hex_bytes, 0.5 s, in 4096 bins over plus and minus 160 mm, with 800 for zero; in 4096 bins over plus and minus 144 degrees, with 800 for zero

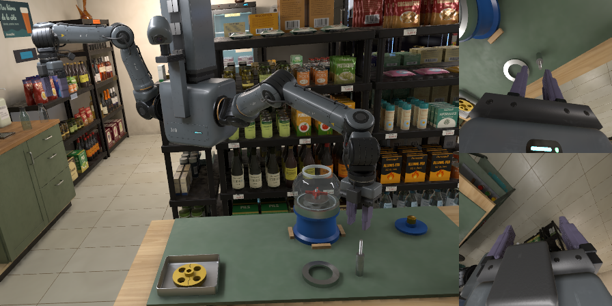R -689 207 1390, 0 100 0, -85 0 52, 94. L 318 538 864, 0 100 1, 68 1 -74, 32. Base. Camera 716, -2 34 94, 100 7 0

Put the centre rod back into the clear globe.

8008008008008008000007C28908D08018017E1A7E800800800
